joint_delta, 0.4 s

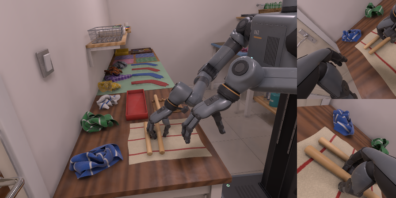R joints 38 14 -59 86 6 -76 68, 585 51 817, 0 0 -100, 100 2 0, 28, tips 17 25 124, 26 69 124, 6 69 124, -15 70 121. L joints -5 88 -14 144 41 -62 64, 456 269 962, -1 1 -100, -100 1 1, 96, tips 17 13 122, 29 -106 123, 6 -107 125, -18 -107 121. Torso joints 663. Base. Camera 632 783 1325, -1 -91 -41, -100 5 -8

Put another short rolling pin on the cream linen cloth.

R506504509520505484489499t500500500i500501500m500501500r500500500
